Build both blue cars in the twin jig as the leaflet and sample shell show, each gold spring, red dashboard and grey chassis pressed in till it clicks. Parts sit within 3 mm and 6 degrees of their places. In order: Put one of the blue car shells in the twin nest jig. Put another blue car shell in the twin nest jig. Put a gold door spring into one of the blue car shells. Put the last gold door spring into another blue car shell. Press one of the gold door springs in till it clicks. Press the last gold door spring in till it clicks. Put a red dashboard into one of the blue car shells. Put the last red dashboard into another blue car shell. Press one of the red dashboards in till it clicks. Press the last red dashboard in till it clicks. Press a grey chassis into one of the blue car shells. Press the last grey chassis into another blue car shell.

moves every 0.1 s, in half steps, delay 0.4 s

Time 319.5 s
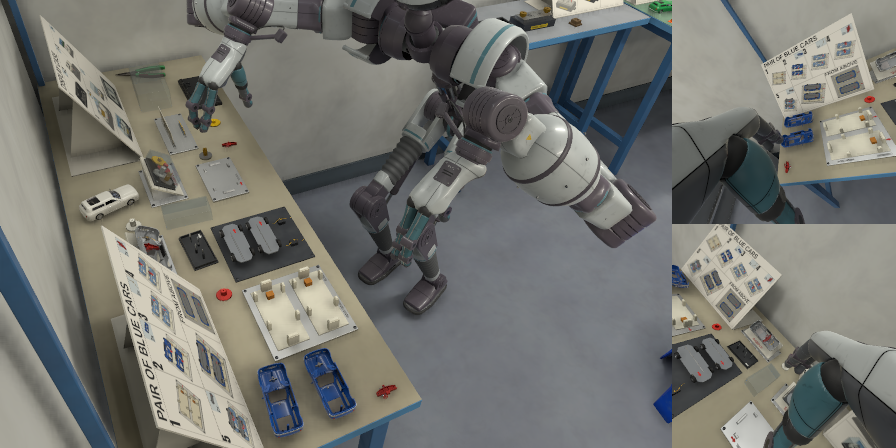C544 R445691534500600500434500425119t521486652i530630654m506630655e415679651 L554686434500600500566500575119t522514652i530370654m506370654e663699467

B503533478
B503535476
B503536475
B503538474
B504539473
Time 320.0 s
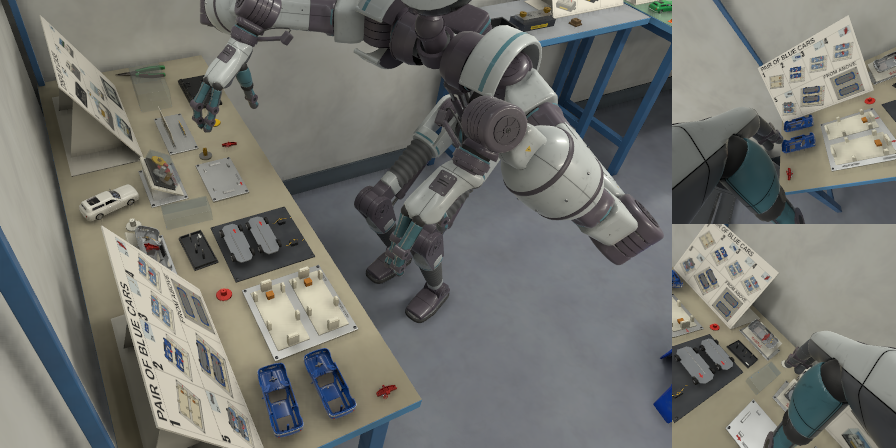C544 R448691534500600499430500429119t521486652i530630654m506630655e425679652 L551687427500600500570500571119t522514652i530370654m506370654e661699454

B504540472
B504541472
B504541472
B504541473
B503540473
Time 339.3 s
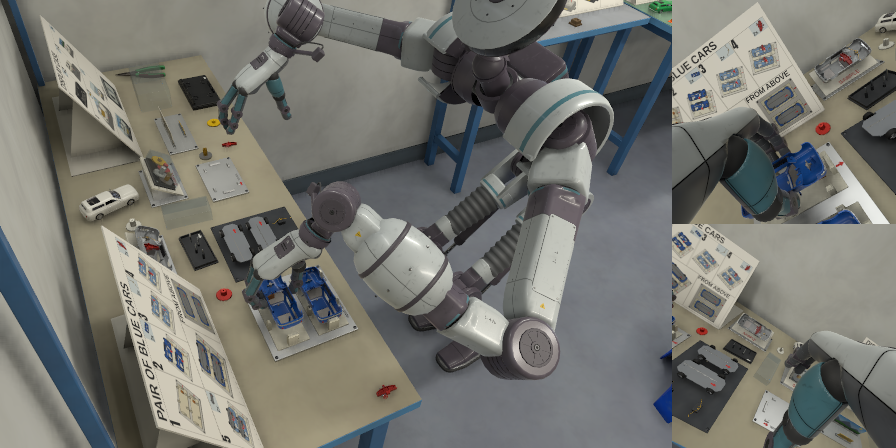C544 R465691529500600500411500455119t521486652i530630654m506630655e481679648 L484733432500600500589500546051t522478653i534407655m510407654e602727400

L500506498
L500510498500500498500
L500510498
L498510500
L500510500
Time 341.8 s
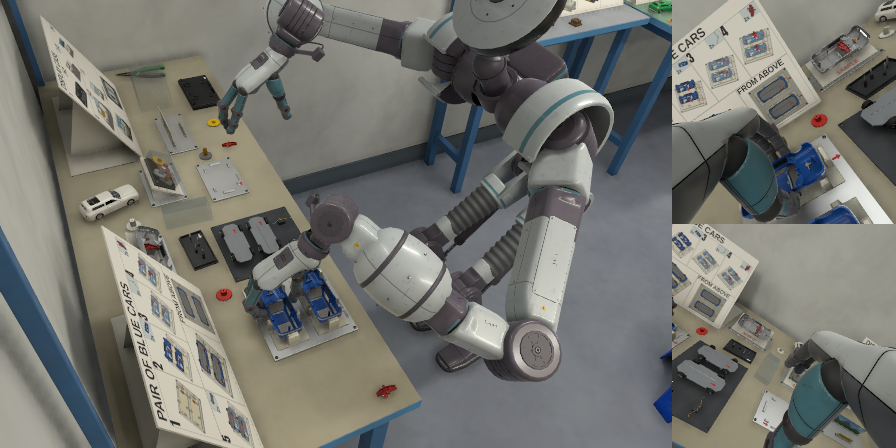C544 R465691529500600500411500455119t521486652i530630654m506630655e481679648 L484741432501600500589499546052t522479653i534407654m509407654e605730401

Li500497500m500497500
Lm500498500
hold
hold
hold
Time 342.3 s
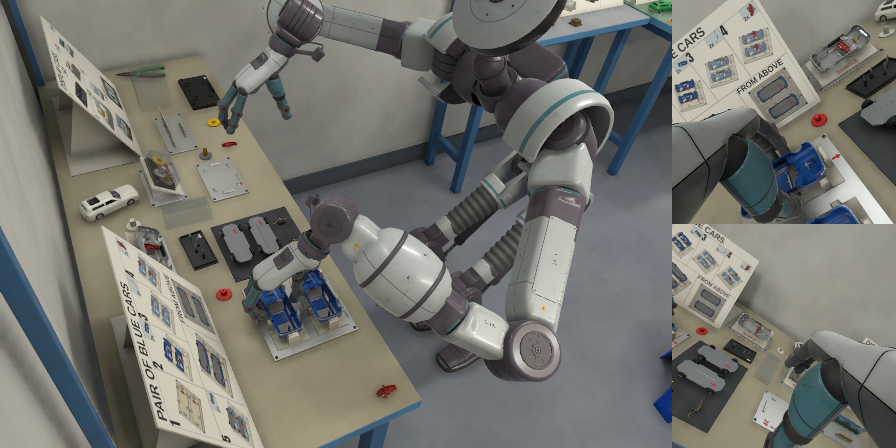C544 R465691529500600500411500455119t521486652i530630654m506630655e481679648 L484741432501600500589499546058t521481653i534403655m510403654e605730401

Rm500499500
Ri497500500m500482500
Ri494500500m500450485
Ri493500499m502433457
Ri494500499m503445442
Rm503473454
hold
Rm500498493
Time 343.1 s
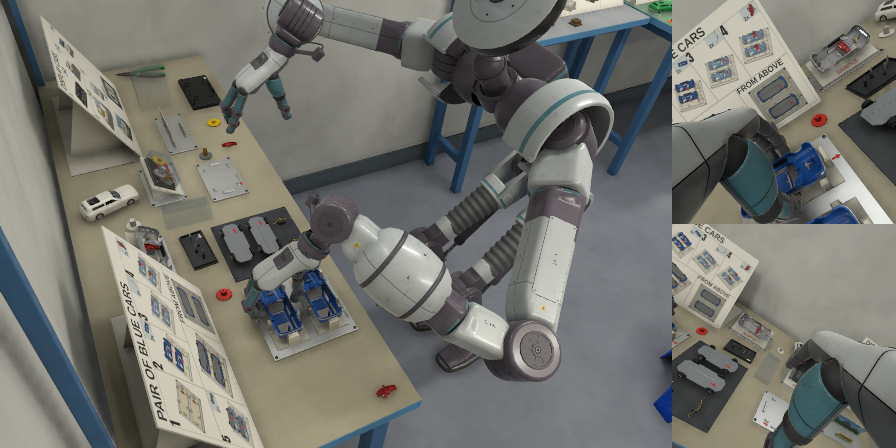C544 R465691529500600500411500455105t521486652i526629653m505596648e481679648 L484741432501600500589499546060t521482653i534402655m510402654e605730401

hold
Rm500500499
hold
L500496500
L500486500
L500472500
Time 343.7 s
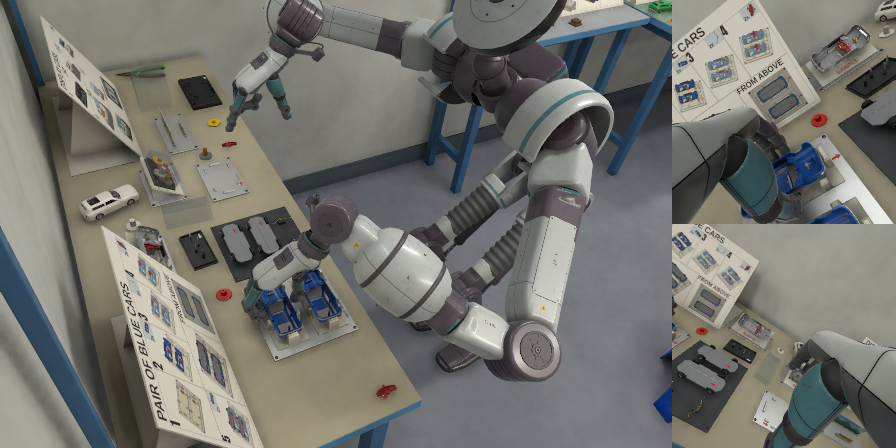C544 R465691529500600500411500455085t521486652i521629653m508554593e481679648 L484741432501600500589499546060t521482653i534402655m510402654e605730401

L502458500e491476491
L507446495
L522436479
L534432468
L538434461
L536444465500500500500
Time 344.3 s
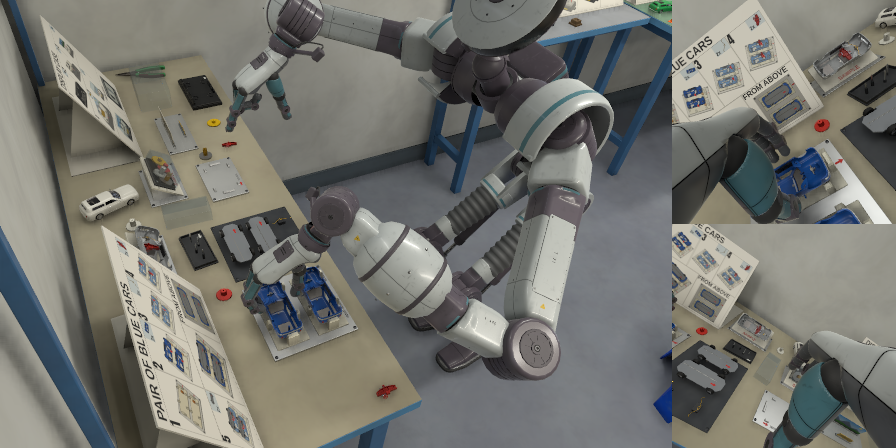C544 R465691529500600500411500455085t521486652i521629653m509554593e481679648 L484734432501600500589500546060t521482653i534402655m510402654e603728400

L527458475
L516474484
L507488493
hold
hold
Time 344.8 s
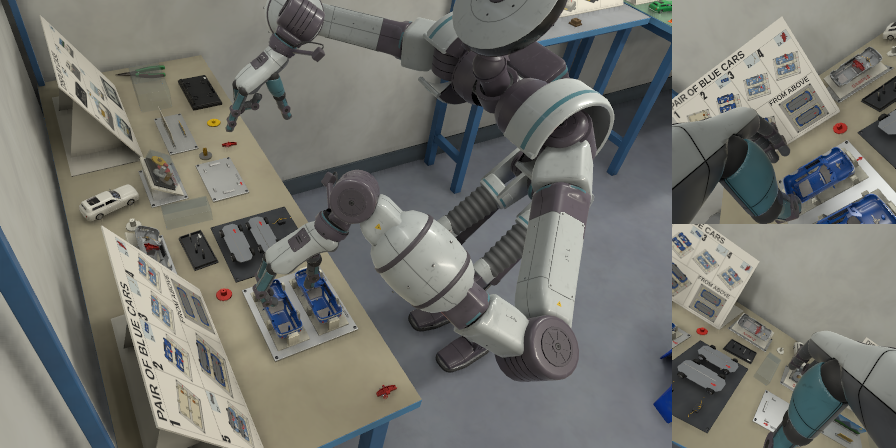C544 R465691529500600500411500455085t521486652i521629653m509554593e481679648 L493719424500600500589500546060t521483653i534402655m510402654e607720395

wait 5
R500500498496502499500
R498500496494502497500
R495500495489504493500
R493500493487506492500
R493500491482506488500
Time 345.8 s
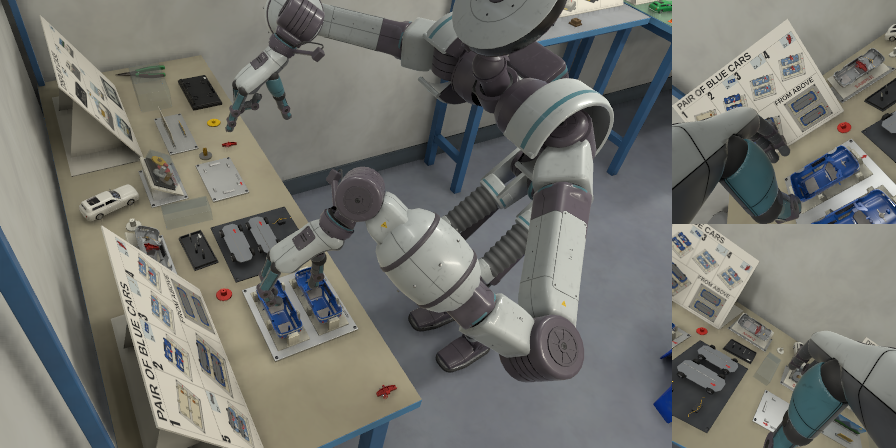C544 R465691529500600499411500455085t521486652i521629653m509554593e481679648 L494716422500600500589500546060t521483653i534402655m510402654e609718394

R493498489480508486500
R494496487476510485500
R496496484474510481500e510514519
R498498482471510477500e513512523
R505500477470508471500e513512523
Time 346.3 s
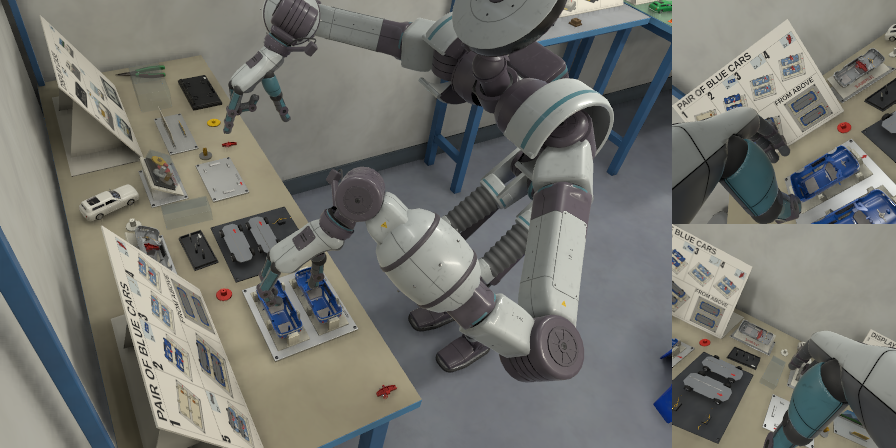C544 R464691527507599488409502459085t521486652i521629653m509554593e482681650 L494716422500600500589500546060t521483653i534402655m510402654e609718394

R516502470470506465500e510516517
R530504464471504461500e508516513 L500500500
R542508461473502457500e505518505
R549506460476498455500e502516502
R557506459480496454500e497516492
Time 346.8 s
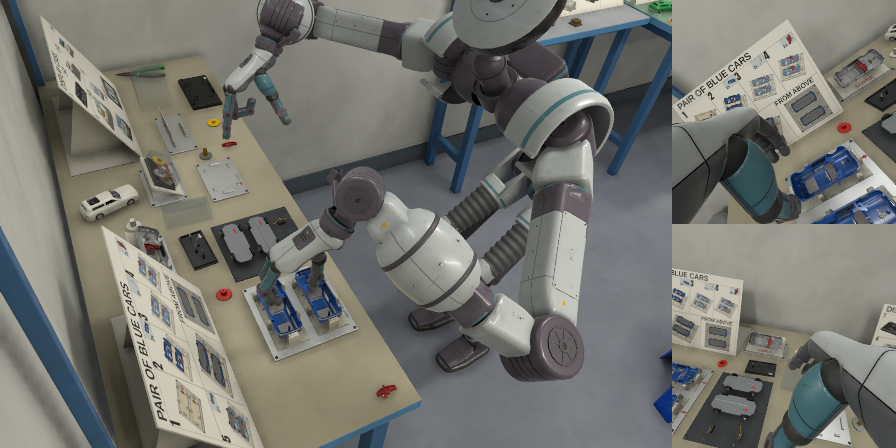C544 R465690521524590464407511465085t521486652i521629653m509554593e484685655 L494716422500600500589500546060t521483653i534402655m510402654e609718394

R563504458482494452500e497514490
R568502459484494450500e497514492
R568496459484494448500e497512490
R568492461485494443500e494514485
R564486462487496441500e494514485
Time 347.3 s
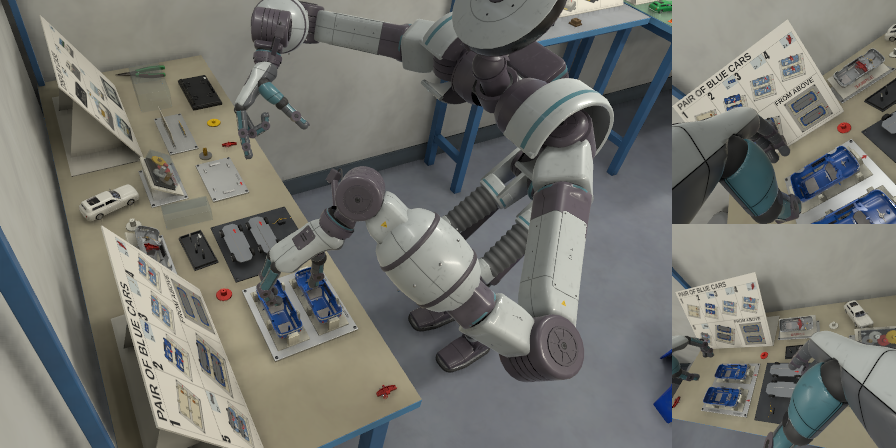C544 R478690510555565448417538460085t521486652i521629653m509554593e485689655 L494716422500600500589500546060t521483653i534402655m510402654e609718394

R560480462488498437500e494516483
R554474461490500435500e494518485
R544472462492502433500e494518483
R534470464493504430500e494516481
R524470463495504428500e494516481
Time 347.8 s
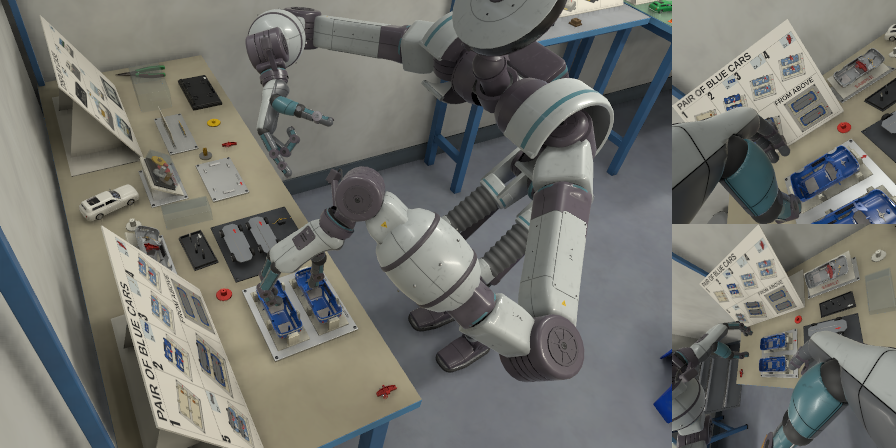C544 R496686499579525444444566450085t521486652i521629653m509554593e484692652 L494716422500600500589500546060t521483653i534402655m510402654e609718394

R512470462499506426500e494518481
R499474462501508423500e494516481
R489480459505510423500e496522480
R477488459507512423500e496520480
R467498458510512420500e496518480
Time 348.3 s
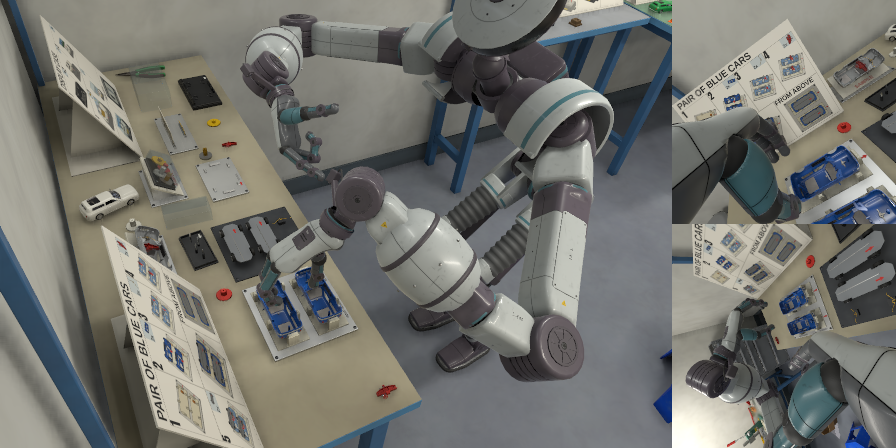C544 R505676489576472442490584446085t521486652i521629653m509554593e482696647 L494716422500600500589500546060t521483653i534402655m510402654e609718394

R458512455514514420500e496520480
R452524453516514419500e497522478
R450536454519514421500e498520480
R452546455523514423500e498518480
R458552457525512424500e495512478
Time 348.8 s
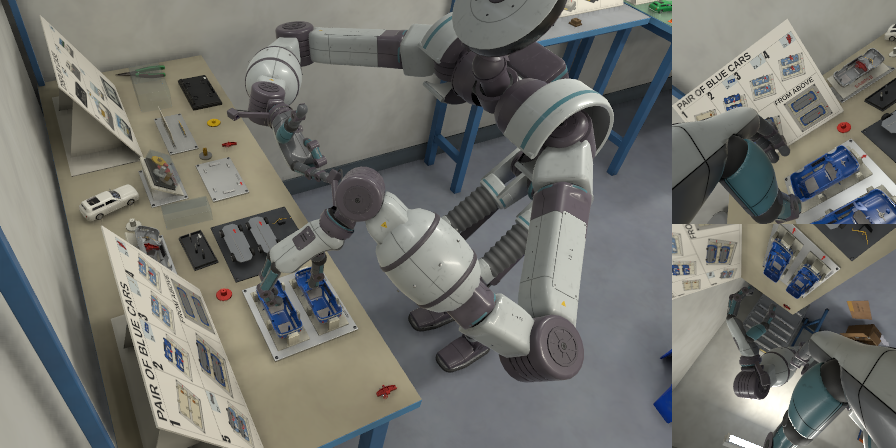C544 R497671478537435433542575450085t521486652i521629653m509554593e480700642 L494716422501600500589500546060t521483653i534402655m510402654e609718394

R465554458523510429500e493506479
R475548459524510433500e491498475
R487538461525508439500e491492475
R502526464523504445500e488484471
R512512466522502449500e486472471
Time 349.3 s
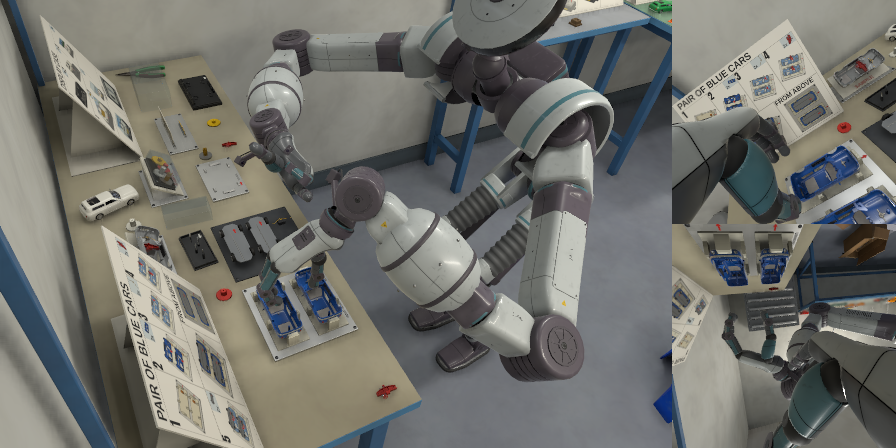C544 R483681466483442420578541453085t521486652i521629653m509554593e479704636 L494716422500600500589500546060t521483653i534402655m510402654e609718394

R522504467522500453500e484464472
R531496470523498459500e484456472
R535498474525496461500
R531500476528498462500
R526508481532500462500e488454471
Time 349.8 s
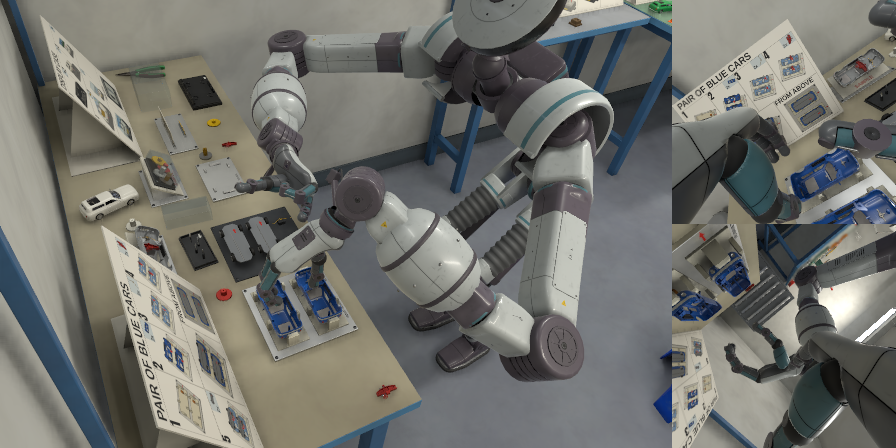C544 R480690456457475413589506454085t521486652i521629653m509554593e477702629 L494716422501600500589500546060t521483653i534402655m510402654e609718394

R518518486537502459500e489454475
R503532496543506456500e492456481
R490542503547510456500e494466481
R481546512549514458500e496480482
R478546521548514462500e497488488
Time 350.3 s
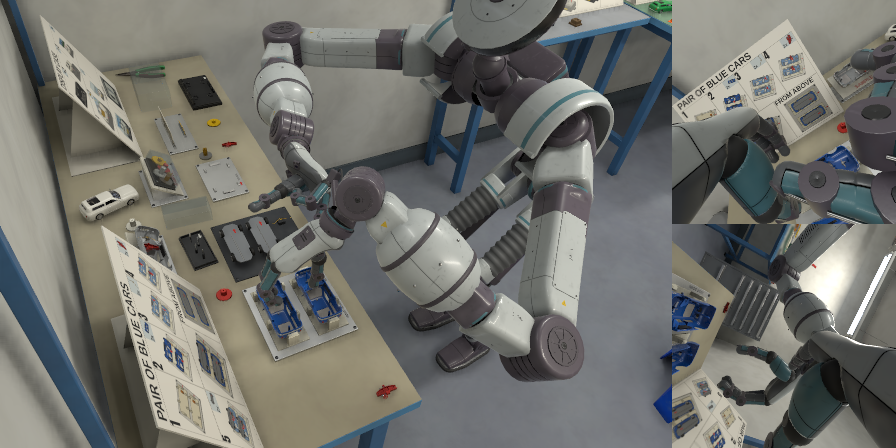C544 R488693450456512411588485454085t521486652i521629653m509554593e473692622 L494716422501600500589500546060t521483653i534402655m510402654e609718394

R477542527544514464500e499492488
R478538531540514467500e499494490
R482532534538514467500e499496492
R486528536537514469500e499498490
R490524537535512472500e499498492
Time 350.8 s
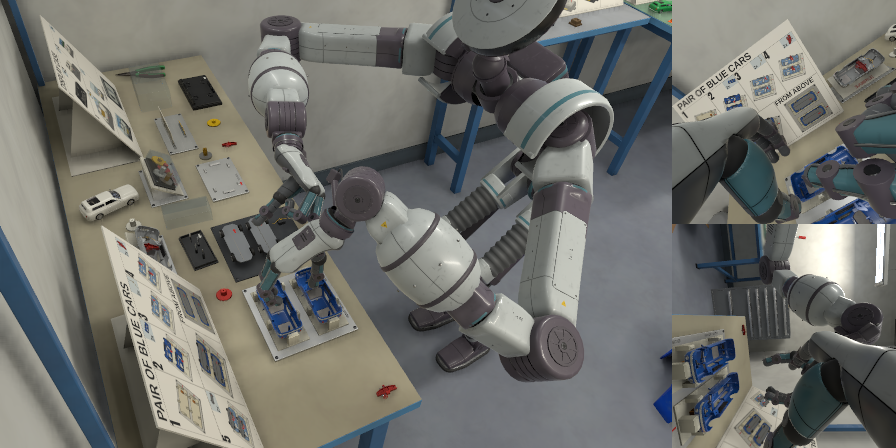C544 R485706453461560430575476438085t521486652i521629653m509554593e472686617 L494716422500600500589500546060t521483653i534402655m510402654e609718394

R492520537533512474500e499500492
R497514539531510476500e499498492
R498510536530510478500e499500490
R500506534528508478500e499500490
R502504532526506481500e499500490
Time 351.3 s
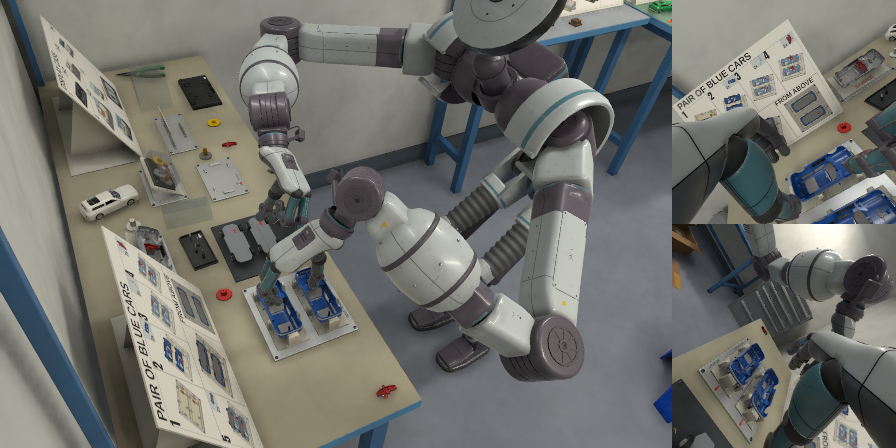C544 R482715464476587458561480423085t521486652i521629653m509554593e472685616 L494716422500600500589500546060t521483653i534402655m510402654e609718394

R502502532522506483500e499496494
R503500528520506485500e499498494
R501498526518504486500
R503498522517504488500
R502498520513504490500
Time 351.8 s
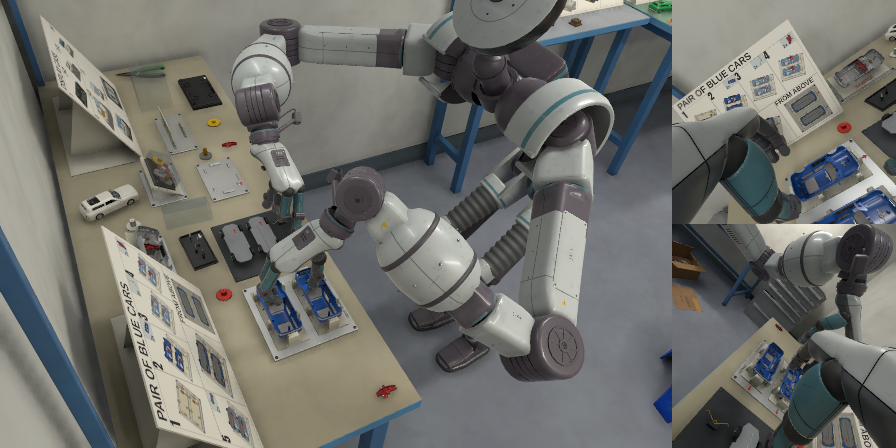C544 R483717474492598481552488415085t521486652i521629653m509554593e471686615 L494716422500600500589500546060t521483653i534402655m510402654e609718394

R502498516511502493500e499502494
R501498512509502495500
R501498508505500495500
R500498504504500498500
hold
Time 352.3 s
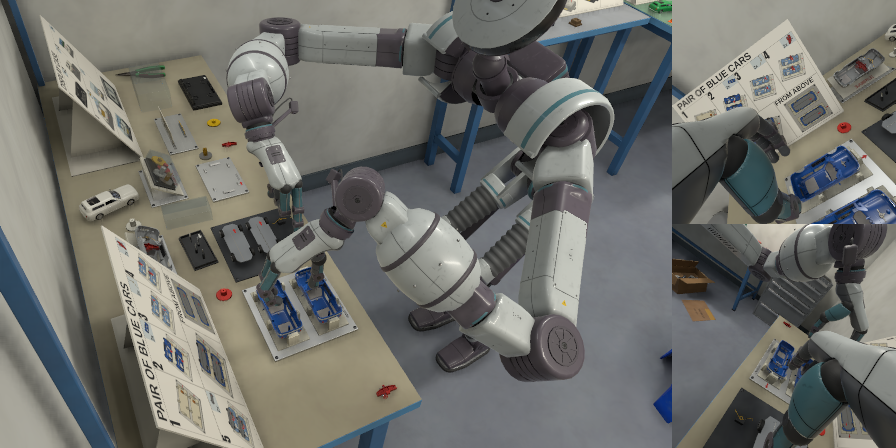C544 R484717481502600495547495412085t521486652i521629653m509554593e471685614 L494716422500600500589500546060t521483653i534402655m510402654e609718394

hold
hold
hold
hold
R500504500t500502501i500491502
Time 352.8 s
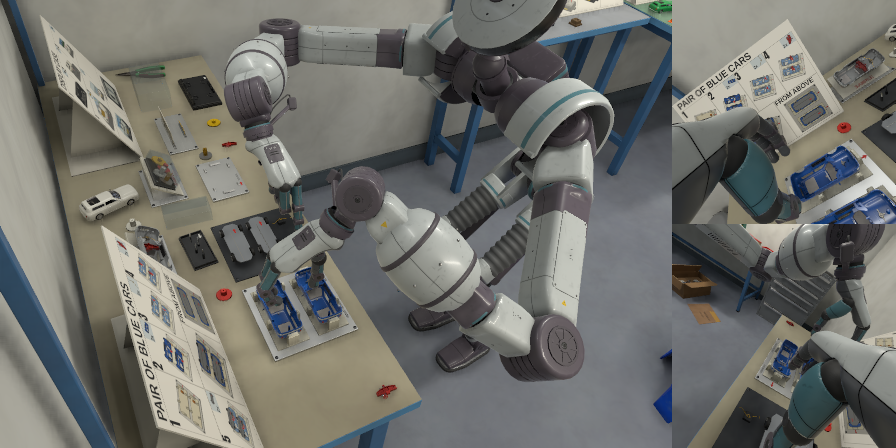C544 R484717482505600499547497412085t521486652i521629653m509554593e471685614 L494716422500600500589500546060t521483653i534402655m510402654e609718394

R500508500t500505501i500488502
R500514502t500508502i500486502
R500518502t500511501i500488500
R500522500t500512500i500489500
R500524500i500489498
R500530500i501489493
R500532500t500502498i502489487
R500536500t500505500i503490483
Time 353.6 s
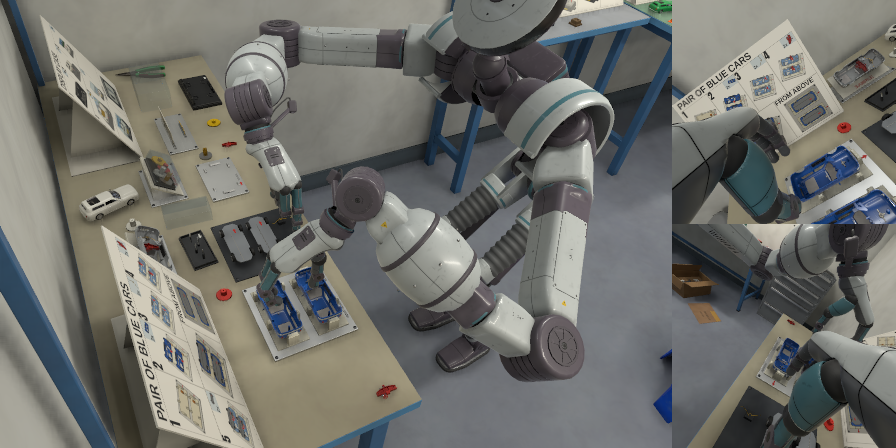C544 R484719482505600499547497412071t521493653i521614655m509554593e471686614 L494716422500600500589500546060t521483653i534402655m510402654e609718394

R500538500t499508500i502491487
R500540502t500509498i502491493e503518506
R500536502t500510492i501490498e503514506
R500534500t502512484i501489500e503514506
R500532500t502511482i501489500e502514504
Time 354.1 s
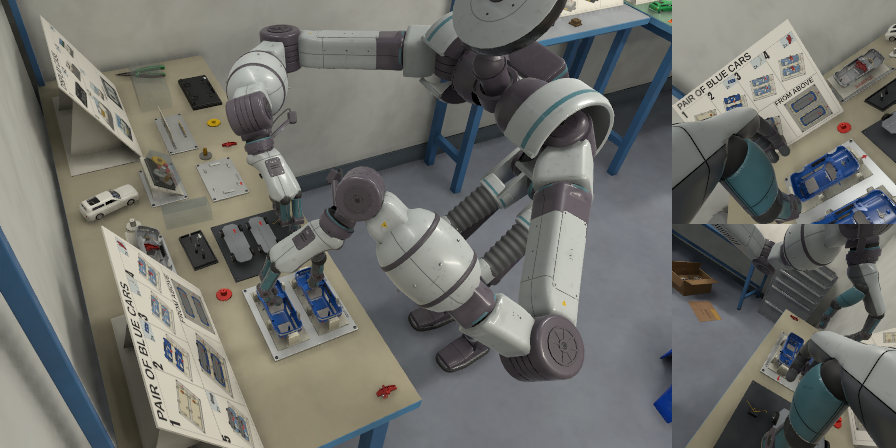C544 R484727482505600499547497412050t522504653i524595642m509554593e472690614 L494716422500600500589500546060t521483653i534402655m510402654e609718394

R500528500500500498500t502511487i501489500e500510504
R500522500t501510494i501495500e500508504
R500518500t501509498i501495500
R500514500t500507499i500498500
R500512500t500507500
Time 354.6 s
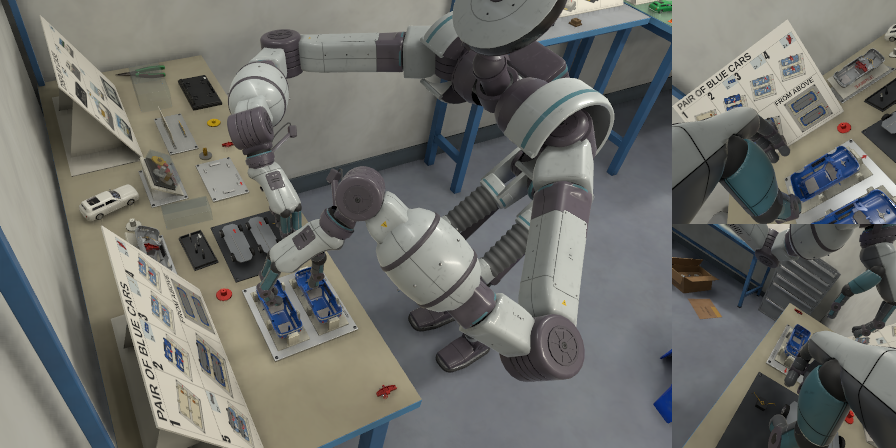C544 R484736482505600499547497412025t523522639i526579635m509554593e472695615 L494716422500600500589500546060t521483653i534402655m510402654e609718394

R500508500t500508500
Rt500510500
R500502500t500499500i500498500
Rt500501499i501496499m500500498
Rt500501500i500500501m499500500
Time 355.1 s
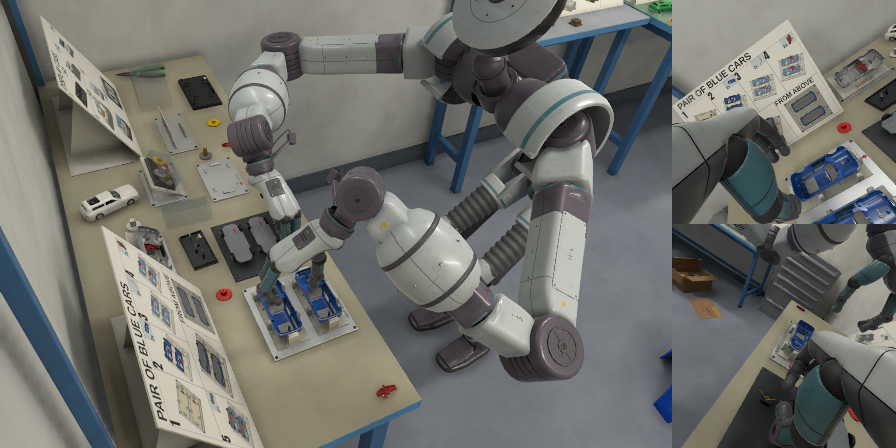C544 R484741482505600499547497412008t524534633i527572635m509554593e473697616 L494716422500600500589500546060t521483653i534402655m510402654e609718394

Rt500504500i500501500m500500501
Rt500505501m500500501
R504502501t500502499i500498499
R508506503t500501500i500501500
R509508505t500501500i500501500
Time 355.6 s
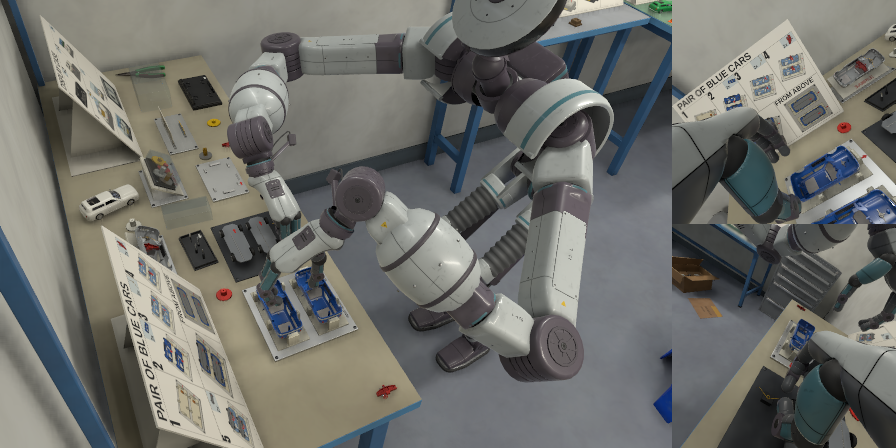C544 R484741482505600499547497412001t524540633i528569635m508554592e473697616 L494716422500600500589500546060t521483653i534402655m510402654e609718394

R509506505
R509506505
R509508505
R506508503
R506508503
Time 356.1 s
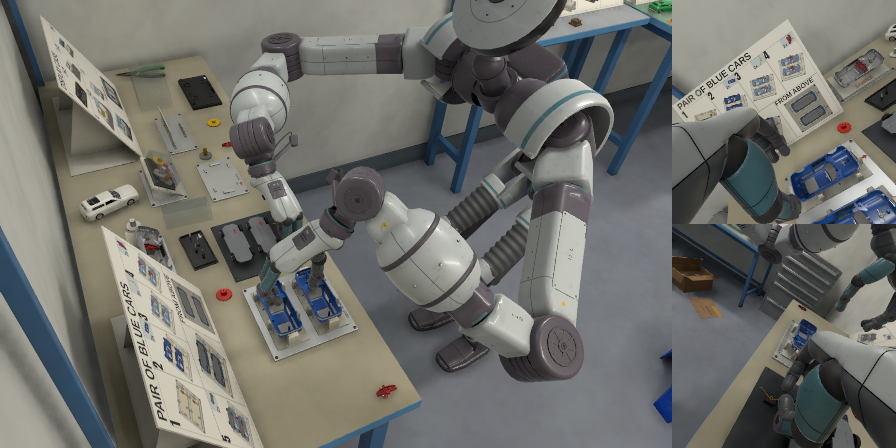C544 R486742483505600499547497412000t524544633i527571635m508554593e473698616 L494716422500600500589500546060t521483653i534402655m510402654e609718394

R504510501
R504512501
R502512502
R500512502
R500510500
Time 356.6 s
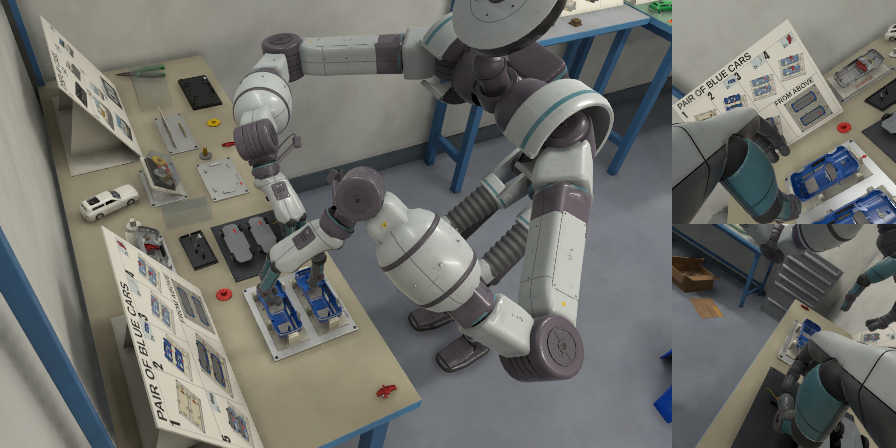C544 R488744484505600499547497412000t524545633i527572635m508554593e473699617 L494716422500600500589500546060t521483653i534402655m510402654e609718394

R500510500
R500508500
R500506500
R500500500
hold
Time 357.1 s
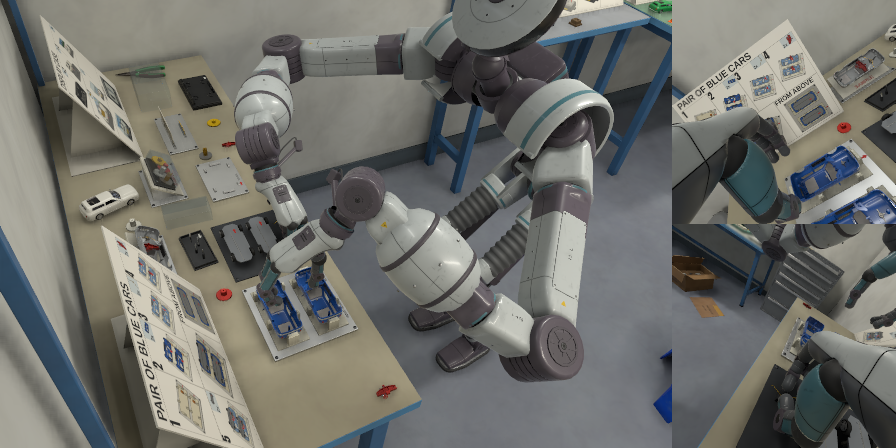C544 R488747484505600499547497412000t524545633i527572635m508554593e474700618 L494716422500600500589500546060t521483653i534402655m510402654e609718394

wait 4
Rt500502500i500499500
Rt500504500i500496500
R500502500t500504500
Rt500504500i501496500
Rt500501500i500499500
R500504500t500501499m500500499
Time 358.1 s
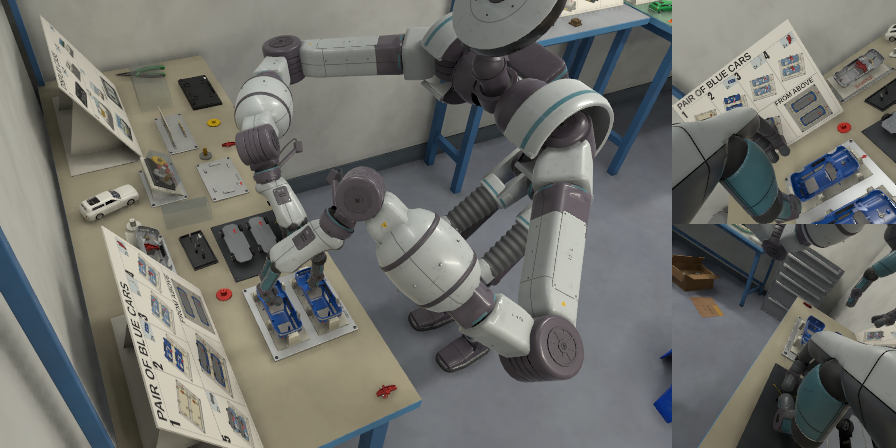C544 R488748484505600499547497412000t524546633i527571635m508554593e474701618 L494716422500600500589500546060t521483653i534402655m510402654e609718394

R500504500i500498499m500499496
Rt500502499
Rm500500496
Rm500500496
hold
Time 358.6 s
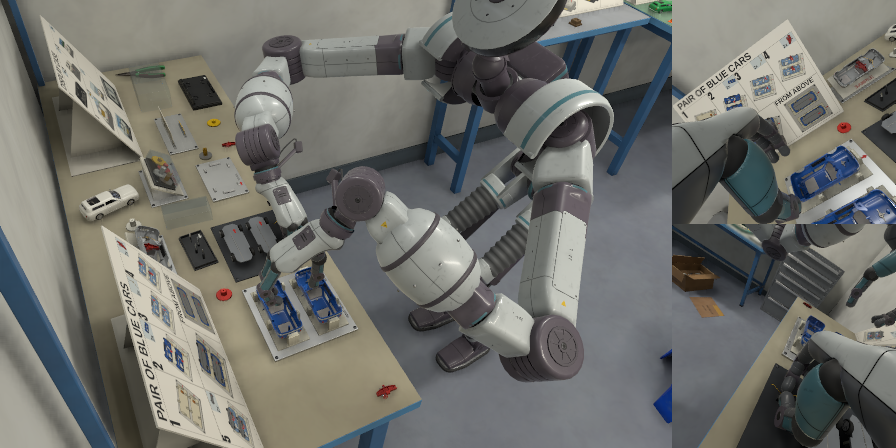C544 R488748484505600499547497412000t524548633i527568635m508554592e474701618 L494716422500600500589500546060t521483653i534402655m510402654e609718394

R500498500m500500496
R500492500
R498482500
R494466499498500502500m500501499
R482456498m500501500
